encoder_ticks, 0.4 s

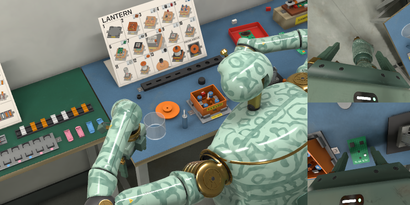R joints 97 76 -90 128 -128 103 38, 413 -332 33, 0 0 -100, -32 -95 0, 68. L joints 150 74 -105 135 164 -126 126, 350 299 217, 0 0 -100, 32 -95 0, 110. Torso joints 203. Base. Camera -481 890 1471, 54 -46 -71, -69 -72 -7
3157,2918,1024,3501,592,3224,2482,68,3755,2891,849,3582,3909,609,3478,110,203,0,0,2048

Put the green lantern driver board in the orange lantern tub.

3134,2916,1017,3499,582,3195,2492,68,3756,2891,849,3582,3909,609,3478,110,203,0,0,2048
